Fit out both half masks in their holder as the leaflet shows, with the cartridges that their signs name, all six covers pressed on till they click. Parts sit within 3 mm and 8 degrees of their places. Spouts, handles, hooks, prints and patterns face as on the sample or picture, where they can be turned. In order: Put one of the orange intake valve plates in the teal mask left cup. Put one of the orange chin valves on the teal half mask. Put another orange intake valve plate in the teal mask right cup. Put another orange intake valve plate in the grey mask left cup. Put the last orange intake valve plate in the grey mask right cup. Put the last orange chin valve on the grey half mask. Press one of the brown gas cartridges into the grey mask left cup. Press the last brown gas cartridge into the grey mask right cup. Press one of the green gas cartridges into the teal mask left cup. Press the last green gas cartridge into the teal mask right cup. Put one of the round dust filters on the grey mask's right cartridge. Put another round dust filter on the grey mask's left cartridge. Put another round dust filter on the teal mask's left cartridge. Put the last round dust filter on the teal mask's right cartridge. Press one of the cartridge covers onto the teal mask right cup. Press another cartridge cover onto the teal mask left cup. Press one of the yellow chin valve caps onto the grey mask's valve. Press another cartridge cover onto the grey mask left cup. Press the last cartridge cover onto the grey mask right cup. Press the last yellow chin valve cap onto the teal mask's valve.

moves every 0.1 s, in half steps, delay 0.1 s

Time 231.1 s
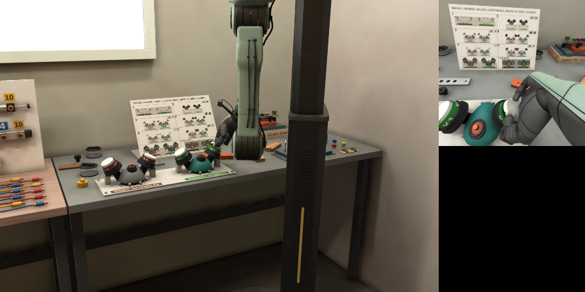C516 R497621667455586478492520598023t522526629i523584630m508552588r487549579e523590567

R500500500t500499500
Rt500498500i500502500
hold
Rt500497500i500502500
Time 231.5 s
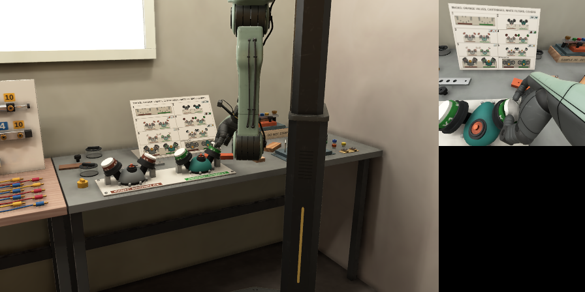C516 R497621667455586478492520598023t522526628i523585630m508552588r487549579e523590567

hold
hold
Rt499498502i499502500
Rt499499502i499503501m500500501
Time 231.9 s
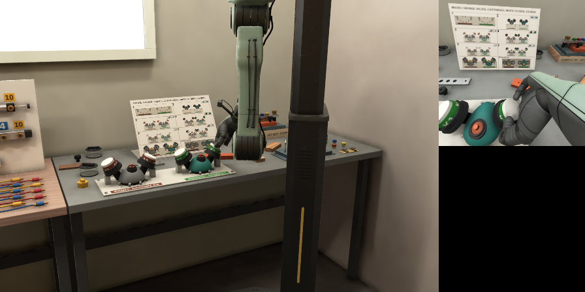C516 R497621667455586478492520598028t522523628i523587630m508552588r487549579e523590567

R501498501t499498503i499504503r500500501
R501496501m500500501
R504490501m500500501
R509486502
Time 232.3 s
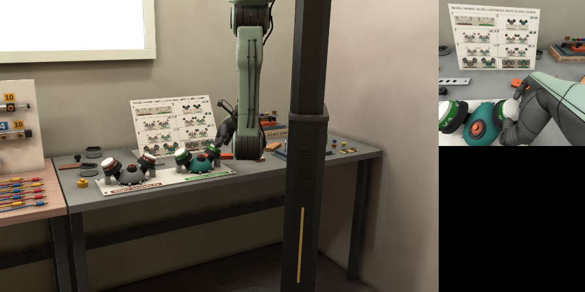C516 R497621667455587478492520598032t521521632i521591633m508552589r487549579e523590567

R510482504
R509480505
R507486504
hold
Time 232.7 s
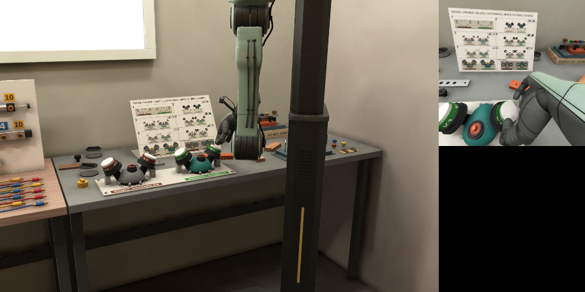C516 R499617668455587479492520598032t521520632i521591633m508552589r487549579e523591569

hold
hold
Rt500500501i500502502
Rt501495508i499509510
Rt501483515i498521515
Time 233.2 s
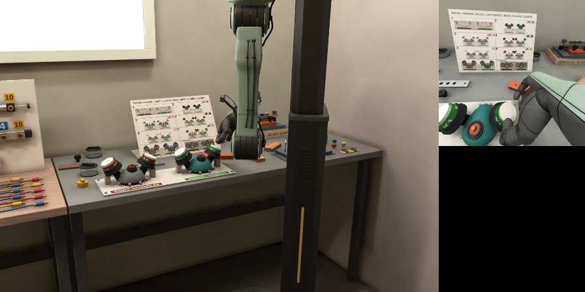C516 R499617668455587478492520598033t521520633i521593635m508552589r487549579e523591570

Rt500473514i499527512
Rt500474507i500521505
Rt499485501
Rt498495499i500503499
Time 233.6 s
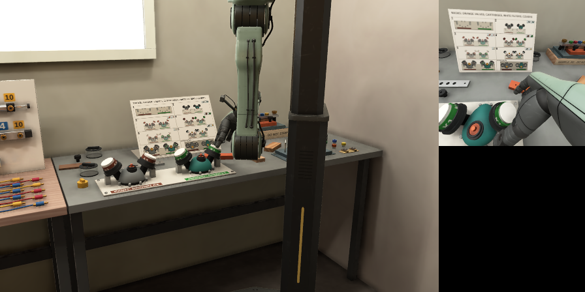C516 R499617668455587478492520598078t522491648i520624649m508552589r487549579e523591570

Rt498497499
hold
hold
R504490504t500507501i500498500
R510476509t500511501i500494500
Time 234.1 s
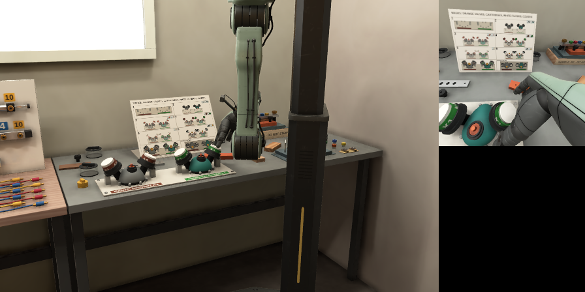C516 R499617668455587478492520598081t520487647i520622649m508552589r487549579e523591570

R515458522501500499500t500513501i500492500
R518444534t499512500i500492499
R514434553501500496500t500511500i500492499
R508434572502500491500t500511500i500491500
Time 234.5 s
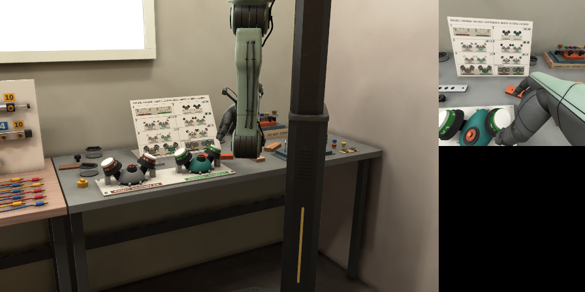C516 R502608673455587479492519598062t520501649i520612650m508552589r487549579e524592579

R503442586504498490500t500511500i500490500
R500452594505498488500t500511500i500489500
R496462598508498488500t500511500i500489500
R494472599508500488500t500510500i500489500
